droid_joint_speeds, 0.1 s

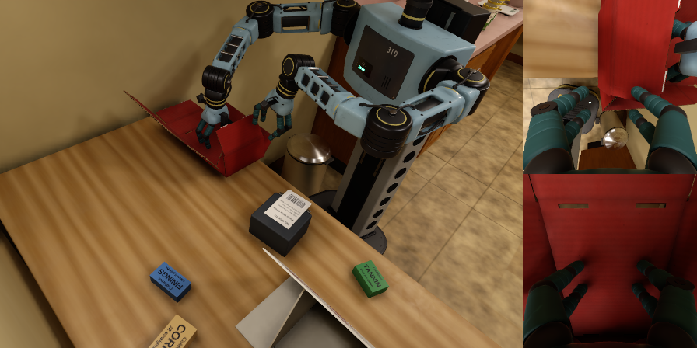R joints 81 38 -98 79 -95 75 27, 535 -202 797, 0 0 -100, -96 -27 0, 70, tips 19 -42 131, 19 44 131, -19 40 131, -19 -41 131. L joints 84 11 -89 101 -108 81 18, 415 -78 900, 20 -17 -97, 28 -93 22, 56, tips 19 36 131, 19 -36 131, -19 -36 131, -19 36 131. Torso joints 654. Base. Camera 912 633 1541, -41 -58 -70, -87 48 11

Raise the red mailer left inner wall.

[0.00, 0.01, 0.00, 0.01, 0.00, 0.00, 0.00, 0.38, 0.000, 0.000, -0.014, 0.000, 0.000, 0.000, 0.000, 0.008, -0.010, 0.000, 0.000, 0.000, -0.06, 0.98, 0.13, 1.00, -0.06, -0.19, 0.09, 0.49, 0.000, 0.000, 0.000, 0.000, 0.000, 0.000, 0.000, 0.000, 0.000, 0.000, 0.000, 0.000, 0.000, 0.000, 0.000, 0.00]
